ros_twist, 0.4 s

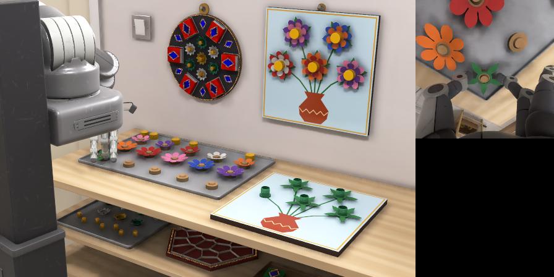R 472 416 838, -2 -2 -100, -67 -74 3, 49, tips 0 -38 176, 30 122 160, 0 35 178, -30 123 158. Base. Camera -680 -1134 1527, 69 65 -32, 69 -72 1

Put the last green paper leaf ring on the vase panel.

twist: {linear: {x: -0.001, y: -0.001, z: -0.022}, angular: {x: 0.00, y: 0.00, z: 0.00}}
gripper: {position: 0.044}
thumb: {thumb_x: 0.000, thumb_y: 0.002, thumb_z: 0.000}
index: {index_x: 0.000, index_y: 0.004, index_z: -0.005}
middle: {middle_x: 0.000, middle_y: -0.003, middle_z: 0.000}
ring: {ring_x: 0.000, ring_y: 0.004, ring_z: -0.002}
cmd_vel: {linear: {x: 0.000, y: 0.000}, angular: {z: 0.000}}
